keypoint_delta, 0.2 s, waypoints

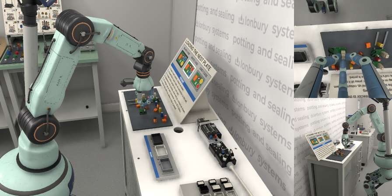R -19 754 1144, -1 100 0, 38 0 93, 5, tips 0 -11 146, 11 7 147, -7 4 146. Base. Camera 845, 0 53 85, 100 0 0

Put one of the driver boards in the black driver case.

R518495455501500505497500496t500505498i496495497m503498498 B500500500
